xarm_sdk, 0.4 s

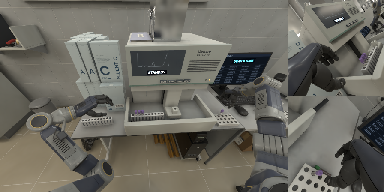R 577 -594 111, -6 -3 -100, 100 1 -6, 36, tips 15 10 125, 15 80 125, 6 44 74, -10 40 66, -21 40 59. L 483 156 205, 41 -59 -70, -39 57 -72, 49, tips 15 -15 124, 21 -79 125, 4 -79 125, -12 -79 122, -28 -81 109. Camera 119 -7 573, 78 -5 -63, -7 -100 0
right.set_servo_cartesian([577.3, -593.7, 111.2, -176.8, 1.9, 90.4])
right.set_gripper_position(320)
right.move_thumb(15.2, 10.4, 124.6)
right.move_index(15.4, 79.6, 125.5)
right.move_middle(6.3, 43.5, 74.1)
right.move_ring(-9.8, 40.1, 66.2)
right.move_little(-21.4, 39.6, 59.1)
left.set_servo_cartesian([483.0, 156.2, 205.0, -134.1, 0.0, -145.5])
left.set_gripper_position(434)
left.move_thumb(15.0, -14.8, 124.3)
left.move_index(21.5, -78.6, 125.3)
left.move_middle(4.2, -79.0, 125.0)
left.move_ring(-12.3, -79.2, 121.7)
left.move_little(-27.6, -81.4, 109.1)

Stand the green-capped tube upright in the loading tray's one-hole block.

right.set_servo_cartesian([613.4, -621.0, 51.0, -179.6, 13.2, 88.4])
right.set_gripper_position(249)
right.move_thumb(15.1, 16.1, 124.6)
right.move_index(15.4, 73.9, 125.5)
right.move_middle(6.3, 43.5, 73.4)
right.move_ring(-9.8, 40.1, 66.3)
right.move_little(-21.0, 39.0, 59.7)
left.set_gripper_position(432)
left.move_thumb(15.1, -14.8, 124.3)
left.move_index(21.4, -78.8, 125.4)
left.move_middle(4.3, -78.3, 125.0)
left.move_ring(-12.3, -79.0, 121.8)
left.move_little(-27.6, -81.6, 109.1)
